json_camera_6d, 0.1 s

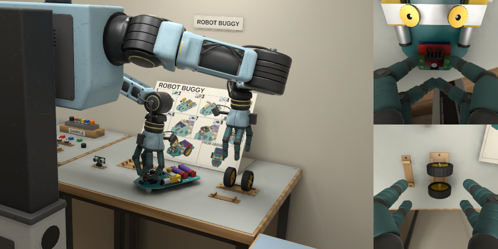R 154 80 1307, -5 97 25, 45 -20 87, 80, tips 19 -48 131, 19 48 131, -19 48 131, -19 -48 131. L -126 149 1297, -19 97 16, 60 24 -77, 38, tips 19 25 130, 19 -29 131, -19 -4 124, -19 5 125. Base. Camera 534, 4 -97 -25
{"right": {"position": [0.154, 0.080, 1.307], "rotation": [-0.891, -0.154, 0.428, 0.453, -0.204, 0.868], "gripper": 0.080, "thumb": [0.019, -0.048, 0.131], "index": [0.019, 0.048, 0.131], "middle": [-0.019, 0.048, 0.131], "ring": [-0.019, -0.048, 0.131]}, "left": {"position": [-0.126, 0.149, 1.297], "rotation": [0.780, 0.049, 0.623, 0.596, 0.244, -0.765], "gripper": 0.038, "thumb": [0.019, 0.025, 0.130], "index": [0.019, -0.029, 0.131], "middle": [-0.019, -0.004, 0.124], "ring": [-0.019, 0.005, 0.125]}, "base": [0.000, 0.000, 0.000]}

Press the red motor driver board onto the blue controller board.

{"right": {"position": [0.154, 0.080, 1.307], "rotation": [-0.890, -0.154, 0.428, 0.453, -0.204, 0.868], "gripper": 0.080, "thumb": [0.019, -0.049, 0.131], "index": [0.019, 0.048, 0.131], "middle": [-0.019, 0.048, 0.131], "ring": [-0.019, -0.047, 0.131]}, "left": {"position": [-0.126, 0.156, 1.299], "rotation": [0.781, 0.050, 0.623, 0.595, 0.244, -0.766], "gripper": 0.023, "thumb": [0.019, -0.012, 0.111], "index": [0.019, 0.026, 0.095], "middle": [-0.019, 0.024, 0.102], "ring": [-0.019, -0.024, 0.102]}, "base": [0.000, 0.000, 0.000]}
